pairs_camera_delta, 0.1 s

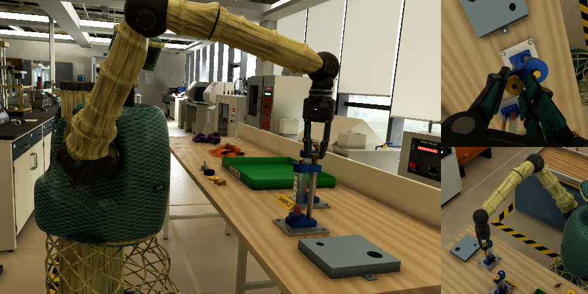R 270 10 1027, -5 99 16, -92 -11 39, 27. Base. Camera 1216, 5 -99 -16

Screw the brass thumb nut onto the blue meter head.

position x=+1 y=-1 z=+3 rotation rx=+0.1 ry=+0.0 rz=+0.0 grip=-10 | base forward=+0 left=+0 turn_left=+0.0
